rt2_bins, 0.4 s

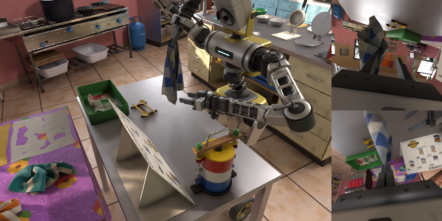R 308 -136 382, 51 -4 -86, 9 100 1, 2. L 325 -2 161, 28 -94 -19, 96 29 0, 53. Base. Camera 920 800 757, -43 -71 -56, -84 53 -4

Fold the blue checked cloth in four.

0 127 127 128 128 128 136 253 129 124 127 126 127 132 132 128 128 128
